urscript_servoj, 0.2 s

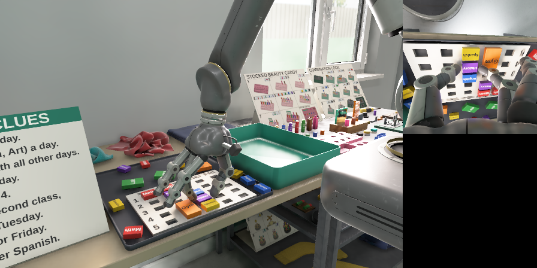R joints -19 23 5 130 9 26 -83, 435 205 45, 3 16 -99, 6 99 16, 40, tips 0 -33 176, 30 111 167, 0 30 179, -30 110 168. Torso joints 721. Base. Camera -83 562 387, 79 -54 -29, -57 -82 -3
servoj([-0.3394, 0.3937, 0.0821, 2.2735, 0.1496, 0.4562, -1.4482])
rq_move(188)
set_thumb([0.000, -0.033, 0.176])
set_index([0.030, 0.111, 0.167])
set_middle([0.000, 0.030, 0.179])
set_ring([-0.030, 0.110, 0.168])
set_torso([0.721])
set_base([0.000, 0.000, 0.0000])

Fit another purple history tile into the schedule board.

servoj([-0.3384, 0.3942, 0.0829, 2.2737, 0.1509, 0.4547, -1.4489])
rq_move(187)
set_index([0.030, 0.117, 0.163])
set_ring([-0.030, 0.117, 0.163])
